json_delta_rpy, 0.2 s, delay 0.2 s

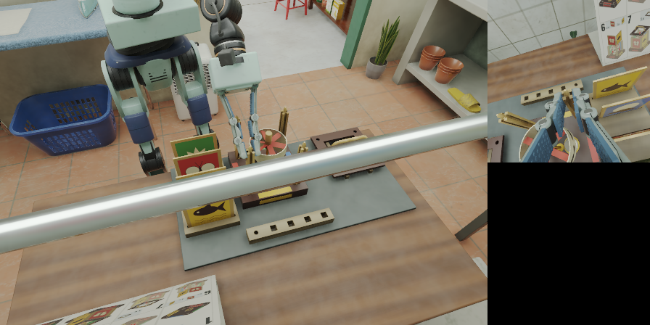R 617 86 993, 71 -12 -70, -18 -98 0, 15. Camera 978 -85 1434, -58 26 -77, 42 91 -1

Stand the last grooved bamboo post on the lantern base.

{"arm": {"position": {"x": 0.0, "y": 0.0, "z": -3.7}, "grip": 0.00}}
